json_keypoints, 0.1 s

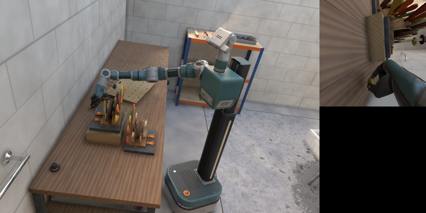R 754 -289 38, 64 4 -77, -7 100 0, 2, tips 16 35 123, 16 59 125, 7 45 63, -10 43 56, -22 42 51. Base. Camera 947 1086 960, -37 -75 -54, -92 37 13
{"arm": {"points": [677.6, -294.4, 130.1, 755.2, -300.2, 38.0, 753.7, -278.1, 38.0], "thumb": [15.8, 34.9, 123.2], "index": [16.2, 59.1, 124.6], "middle": [6.6, 45.1, 62.6], "ring": [-9.8, 42.7, 55.7], "little": [-21.7, 42.0, 50.7]}, "base": [0.0, 0.0, 0.000]}

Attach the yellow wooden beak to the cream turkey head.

{"arm": {"points": [672.4, -286.6, 183.0, 749.6, -293.0, 90.8, 748.6, -273.0, 90.8], "thumb": [15.7, 38.0, 122.1], "index": [16.2, 55.1, 123.1], "middle": [6.6, 45.1, 62.1], "ring": [-10.1, 42.7, 55.8], "little": [-21.3, 42.0, 50.7]}}
